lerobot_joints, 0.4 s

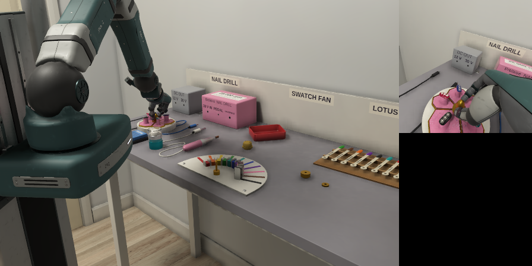R joints -86 48 101 -17 40, 68 654 850, -37 30 -88, 57 82 5, 8, tips 16 32 124, 15 64 125, 7 45 63. Torso joints 624. Base. Camera 458 -699 1273, -16 93 -34, 99 15 -5
{"j1.pos": -86.4, "j2.pos": 48.0, "j3.pos": 101.2, "j4.pos": -16.9, "j5.pos": 39.9, "grip.pos": 8, "thumb_x.pos": 15.7, "thumb_y.pos": 31.7, "thumb_z.pos": 123.9, "index_x.pos": 15.4, "index_y.pos": 63.5, "index_z.pos": 125.2, "middle_x.pos": 6.6, "middle_y.pos": 45.4, "middle_z.pos": 63.1, "t1.pos": 623.8, "forward.pos": 0.0, "left.pos": 0.0, "turn_left.pos": 0.0}

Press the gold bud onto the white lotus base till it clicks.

{"j1.pos": -86.3, "j2.pos": 41.5, "j3.pos": 104.8, "j4.pos": -14.0, "j5.pos": 39.9, "grip.pos": 10, "thumb_x.pos": 15.8, "thumb_y.pos": 29.5, "thumb_z.pos": 123.9, "index_x.pos": 14.5, "index_y.pos": 64.2, "index_z.pos": 125.1, "middle_x.pos": 6.6, "middle_y.pos": 44.4, "middle_z.pos": 68.1, "t1.pos": 624.1, "forward.pos": 0.0, "left.pos": 0.0, "turn_left.pos": 0.0}
